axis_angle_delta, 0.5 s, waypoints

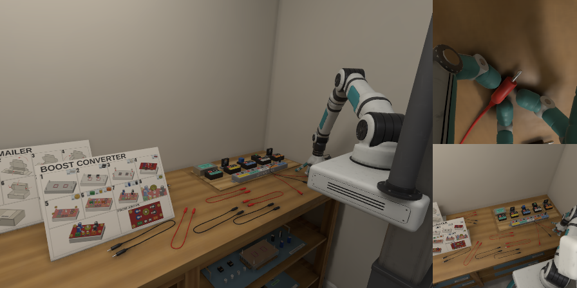R 470 -407 0, 1 -2 -100, -38 93 -2, 24, tips 0 -20 133, 112 -36 130, 12 16 133, -12 16 133, -111 -36 131. Base. Camera -198 864 570, 76 -59 -28, -60 -80 4

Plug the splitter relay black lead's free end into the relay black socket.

position: 0.1 0.0 2.4; rotation: -0.26 0.96 0.12 0.1; gripper: 2.5; thumb: 0.0 0.0 0.0; index: 0.1 0.0 -0.1; middle: 0.0 0.1 0.1; ring: -0.1 0.0 0.0; little: -0.2 -0.1 -0.2
base: 0.0 0.0 0.0
